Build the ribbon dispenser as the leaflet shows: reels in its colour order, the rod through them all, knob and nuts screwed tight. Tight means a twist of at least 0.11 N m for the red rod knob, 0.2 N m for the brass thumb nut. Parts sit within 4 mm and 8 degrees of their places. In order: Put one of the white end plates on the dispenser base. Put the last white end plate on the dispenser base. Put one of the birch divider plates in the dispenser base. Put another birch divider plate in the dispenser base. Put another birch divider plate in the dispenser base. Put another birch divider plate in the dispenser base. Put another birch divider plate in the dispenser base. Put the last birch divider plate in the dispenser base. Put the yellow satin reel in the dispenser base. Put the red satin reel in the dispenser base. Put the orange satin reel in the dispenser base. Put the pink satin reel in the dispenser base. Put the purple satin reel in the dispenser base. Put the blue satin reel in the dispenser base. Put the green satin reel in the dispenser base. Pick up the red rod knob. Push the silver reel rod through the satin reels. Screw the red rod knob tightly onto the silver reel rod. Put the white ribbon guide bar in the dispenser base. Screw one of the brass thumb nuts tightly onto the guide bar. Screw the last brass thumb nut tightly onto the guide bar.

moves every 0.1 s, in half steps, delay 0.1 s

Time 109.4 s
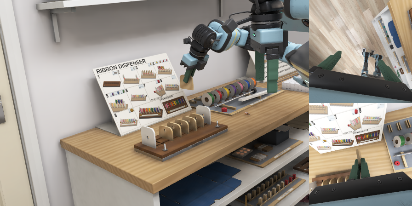C516 R522584615466587537574500567005e593549646 L560554455501600500506500600110e614514402

R446518408e433488428
R446518406e436492423
R446518406
R446518408
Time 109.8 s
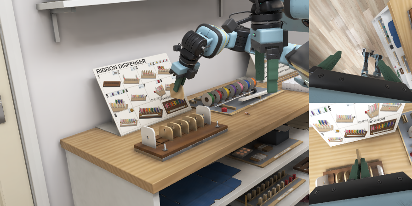C516 R510589594467587537574500567005e578547629 L560554455501600500506500600110e614514402

R446516406
R451514404
R453510405500500502500
R455508401
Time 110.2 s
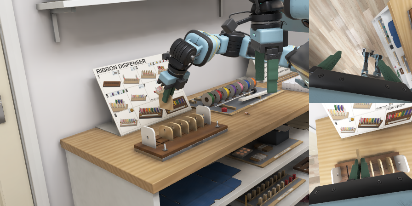C516 R499592574467587537574500567005e568549608 L560554455501600500506500600110e614514402

R459504405500500500500
R471500433499500490500
R484502468497500481500
R495526489496498485500
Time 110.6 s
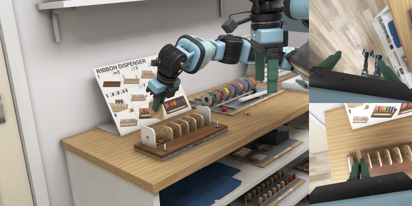C516 R492593557472589537574496567005e564551587 L560554455501600500506500600110e614514402

R500558498
R500570502
R500566502
R500550500
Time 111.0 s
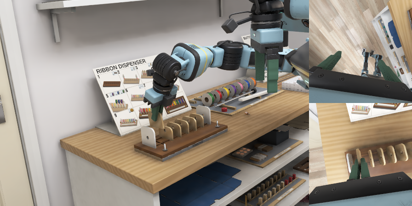C516 R491605556476590535573493568005e563558588 L560554455501600500506500600110e614514402

R500532500
R500512500
hold
hold
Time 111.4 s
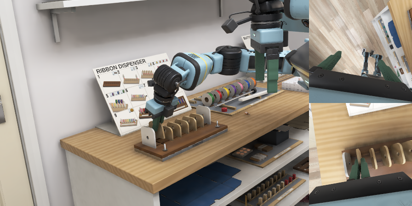C516 R491610556475590535573494568005e562560589 L560554455501600500506500600110e614514402

R500500500
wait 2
R500504500500502498500
R502508500
R502512500
R500514500
